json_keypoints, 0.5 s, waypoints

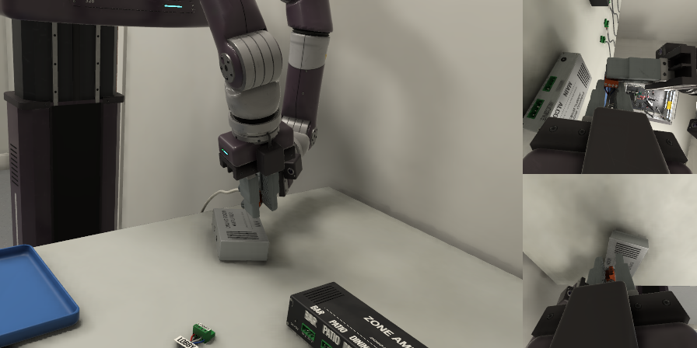R 524 -14 891, -7 29 -95, -21 -94 -27, 20. L 490 -3 891, 42 -88 -23, -5 -28 96, 19. Camera 1034 -545 1196, -66 68 -33, 68 72 11
{"right": {"points": [532.8, -49.6, 1005.2, 528.3, 4.4, 896.3, 519.8, -33.1, 885.4]}, "left": {"points": [439.5, 101.7, 918.3, 489.5, -8.7, 909.3, 491.4, 2.0, 872.0]}}

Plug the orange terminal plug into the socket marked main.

{"right": {"points": [533.0, -49.9, 1005.2, 526.5, -5.2, 893.6, 522.2, -24.0, 888.1]}, "left": {"points": [439.5, 101.6, 918.3, 490.0, -6.2, 900.3, 491.0, -0.7, 881.1]}}
